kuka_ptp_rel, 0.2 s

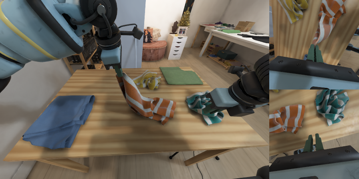R joints 145 76 -95 140 -87 92 72, 389 -309 439, 25 -3 -97, -13 -99 0, 11. L joints 134 16 -74 90 -91 99 -18, 540 21 530, 23 -11 -97, -97 3 -24, 3. Torso joints 322. Base. Head -6 43. Camera 223 -8 728, 73 -7 -68, -10 -100 0

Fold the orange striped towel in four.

R: PTP_REL {A1 -0.51, A2 0.11, A3 -2.61, A4 0.36, A5 -1.90, A6 -1.60, A7 0.21}
L: PTP_REL {A1 -0.72, A2 -0.17, A3 0.35, A4 -0.46, A5 -0.18, A6 0.32, A7 -0.33}
L: GRIP(0.0)
SET_torso({t1 11.4})
